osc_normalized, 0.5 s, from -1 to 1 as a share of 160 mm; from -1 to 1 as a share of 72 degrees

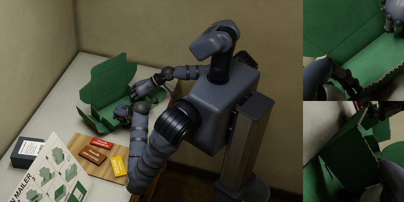R 554 -129 25, 61 6 -79, 6 99 12, 0, tips 13 41 123, 24 53 126, 6 52 124, -10 43 56, -22 42 51. L 458 51 60, 14 -2 -99, -98 15 -14, 6, tips 15 -36 124, 24 -56 126, 6 -58 125, -10 -40 66, -21 -39 60. Base. Camera -499 1075 1486, 45 -58 -68, -76 -64 4

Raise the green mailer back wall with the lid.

[0.000, 0.000, 0.000, 0.000, 0.000, 0.000, 1.00, 0.000, 0.000, 0.000, 0.000, 0.000, 0.000, 0.000, 0.000, 0.000, 0.000, 0.000, 0.000, 0.000, 0.000, 0.000, 0.000, 0.000, 0.000, 0.000, 0.000, 0.000, 1.00, 0.003, -0.047, -0.016, -0.003, 0.032, -0.009, 0.000, 0.047, -0.008, 0.000, 0.000, 0.000, 0.000, 0.000, 0.000, 0.000, 0.000, 0.000]
